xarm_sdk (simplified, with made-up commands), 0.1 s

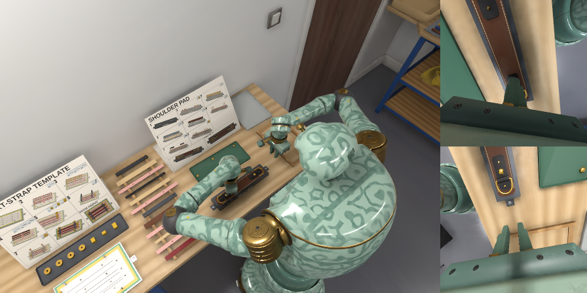R 363 -151 100, 0 0 -100, 100 -1 0, 18. L 364 109 51, -1 0 -100, -86 51 1, 0. Base. Camera -78 474 1277, 44 -32 -84, -62 -78 -3
right.set_servo_cartesian([362.9, -150.7, 100.3, 179.9, -0.3, 89.3])
right.set_gripper_position(139)
left.set_servo_cartesian([364.1, 108.9, 51.0, 179.4, -0.1, -120.8])
left.set_gripper_position(0)
base.move(0.0, 0.0, 0.0)

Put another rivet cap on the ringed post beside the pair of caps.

right.set_servo_cartesian([362.6, -150.9, 100.4, 179.9, -0.3, 89.3])
left.set_servo_cartesian([373.5, 112.0, 65.6, 179.6, -0.9, -119.7])
left.set_gripper_position(128)
